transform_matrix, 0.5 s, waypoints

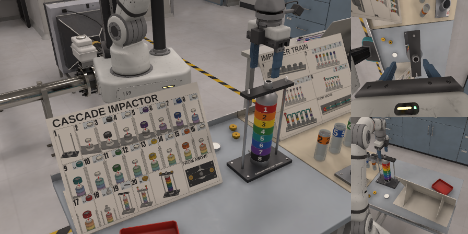R 533 286 314, 0 0 -100, 98 21 0, 73. Base. Camera 1305 -193 683, -83 24 -51, 30 95 -3
matrix: -0.210 0.978 0.002 0.533 0.978 0.210 0.004 0.286 0.004 0.003 -1.000 0.314; gripper: 0.073
base: 0.000 0.000 0.000

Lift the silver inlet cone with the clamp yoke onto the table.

matrix: -0.220 0.976 0.002 0.553 0.976 0.219 0.006 0.291 0.006 0.003 -1.000 0.313
